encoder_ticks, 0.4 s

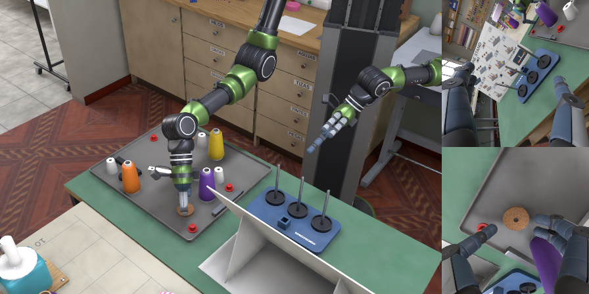R joints 19 19 69 31 -61 127, 618 -356 857, 0 1 -100, -91 -42 0, 56, tips 0 -37 135, 12 36 136, -12 36 137. L joints -48 -29 125 3 -56 37, 377 -34 998, 87 -41 -28, -42 -30 -86, 126, tips 0 75 145, 12 -74 147, -12 -74 147. Torso joints 732. Base. Camera 1405 45 1787, -73 -27 -63, -35 94 0
2268,2268,2828,2402,1357,3495,56,0,-37,135,12,36,136,-12,36,137,1508,1714,3466,2085,1415,2468,126,0,75,145,12,-74,147,-12,-74,147,732,0,0,2048

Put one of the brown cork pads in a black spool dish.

2266,2265,2828,2403,1362,3493,57,0,-38,135,12,36,136,-12,36,136,1505,1713,3468,2083,1416,2471,126,0,75,145,12,-74,147,-12,-74,147,732,0,0,2048
